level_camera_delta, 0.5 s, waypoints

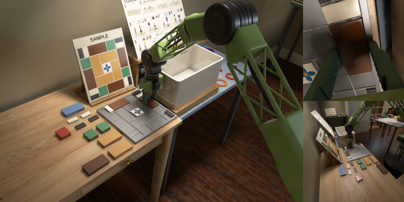R 72 869 1122, 0 100 0, 71 0 71, 51. Base. Camera 890, 6 61 79, 100 -10 0

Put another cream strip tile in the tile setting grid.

R489481495500500500499 B500500500
